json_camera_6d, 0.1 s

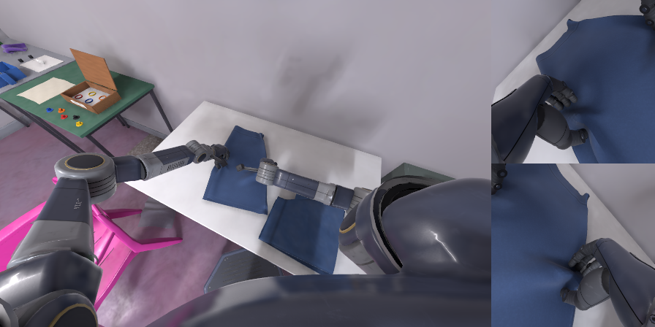R 81 52 787, 0 55 84, 20 -82 54, 39, tips 15 22 124, 21 75 125, 4 76 125, -13 70 122, -28 72 110. L -116 -9 829, 0 54 84, -49 74 -47, 49, tips 15 -14 124, 21 -77 126, 4 -78 125, -13 -78 122, -28 -81 109. Base. Head -15 56. Camera 1480, 0 -56 -83
{"right": {"position": [0.081, 0.052, 0.787], "rotation": [-0.980, -0.167, 0.111, 0.200, -0.818, 0.539], "gripper": 0.039, "thumb": [0.015, 0.022, 0.124], "index": [0.021, 0.075, 0.125], "middle": [0.004, 0.076, 0.125], "ring": [-0.013, 0.070, 0.122], "little": [-0.028, 0.072, 0.110]}, "left": {"position": [-0.116, -0.009, 0.829], "rotation": [0.874, 0.408, -0.264, -0.486, 0.736, -0.472], "gripper": 0.049, "thumb": [0.015, -0.014, 0.124], "index": [0.021, -0.077, 0.126], "middle": [0.004, -0.078, 0.125], "ring": [-0.013, -0.078, 0.122], "little": [-0.028, -0.081, 0.109]}, "base": [0.000, 0.000, 0.000], "head": [-0.262, 0.976]}

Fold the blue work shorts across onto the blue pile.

{"right": {"position": [0.082, 0.055, 0.790], "rotation": [-0.980, -0.165, 0.115, 0.201, -0.816, 0.542], "gripper": 0.038, "thumb": [0.015, 0.021, 0.124], "index": [0.021, 0.074, 0.125], "middle": [0.004, 0.076, 0.125], "ring": [-0.013, 0.070, 0.122], "little": [-0.028, 0.072, 0.110]}, "left": {"position": [-0.118, -0.004, 0.829], "rotation": [0.874, 0.407, -0.266, -0.486, 0.724, -0.489], "gripper": 0.057, "thumb": [0.015, -0.010, 0.124], "index": [0.020, -0.085, 0.126], "middle": [0.004, -0.084, 0.125], "ring": [-0.013, -0.082, 0.122], "little": [-0.028, -0.085, 0.109]}, "base": [0.000, 0.000, 0.000], "head": [-0.261, 0.976]}
